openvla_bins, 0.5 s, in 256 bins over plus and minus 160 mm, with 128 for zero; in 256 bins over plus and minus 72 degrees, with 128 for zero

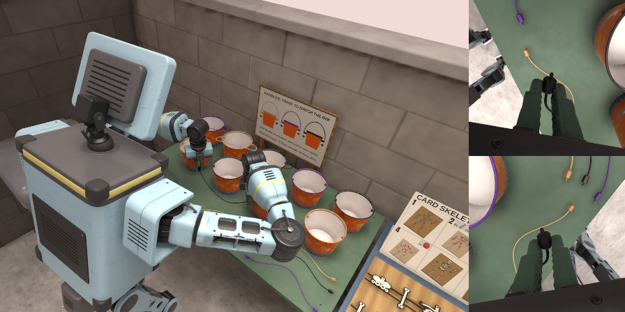R 60 178 1146, -4 77 64, 8 64 -76, 12. L -156 54 1276, -6 77 64, 96 -14 25, 12. Base. Camera 1081, 5 -77 -64

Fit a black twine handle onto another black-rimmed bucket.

134 75 144 131 72 81 1 134 92 124 125 169 161 0 128 128 128
